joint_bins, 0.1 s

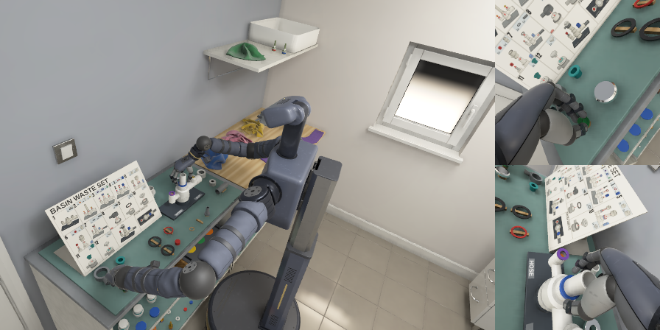R joints 46 29 -50 106 51 -75 7, 524 -48 157, 0 0 -100, 66 75 0, 46, tips 15 16 125, 24 77 125, 6 77 125, -10 41 60, -22 40 55. L joints 63 85 -99 92 121 -23 -51, 444 473 41, 0 0 -100, -87 50 0, 6, tips 16 -35 125, 24 -56 125, 6 -56 126, -10 -40 66, -21 -39 59. Torso joints 721. Base. Camera -96 983 1131, 23 -79 -57, -92 -37 14

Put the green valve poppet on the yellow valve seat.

134 127 130 130 132 121 130 140 128 128 128 128 128 128 128 128 128 128 128 128 129 126 129 128 128 128 128 128 128 128 14 128 128 128 128 129 128 127 128 128 128 128 128 128 128 128 128 128 128 128
